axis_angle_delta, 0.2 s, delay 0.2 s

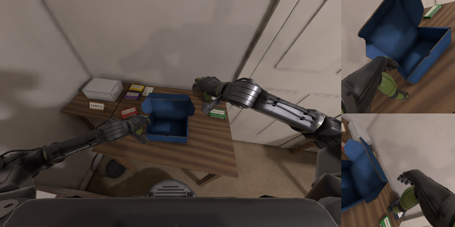R 489 -141 1046, 39 -1 -92, 81 48 34, 84, tips 15 -3 124, 21 96 126, 4 96 125, -13 96 122, -28 97 106. L 400 142 876, 9 1 -100, -92 39 -8, 84, tips 15 3 124, 21 -97 126, 4 -97 125, -13 -97 122, -28 -98 106. Base. Head 0 52. Camera 97 -1 1413, 61 0 -79, 0 -100 0

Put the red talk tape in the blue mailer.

right position: -0.9 -6.0 -3.4; rotation: -0.30 0.67 0.68 13.8; thumb: 0.0 0.0 0.0; index: 0.0 0.0 0.0; middle: 0.0 0.0 0.0; ring: 0.0 0.0 0.0; little: 0.0 -0.1 0.0
left position: 2.0 9.0 -0.1; rotation: -0.04 0.08 1.00 15.3; gripper: 8.5; thumb: 0.0 0.0 0.0; index: 0.0 0.0 0.0; middle: 0.0 0.0 0.0; ring: 0.0 0.0 0.0; little: 0.0 0.0 0.0
base: 0.0 0.0 0.0
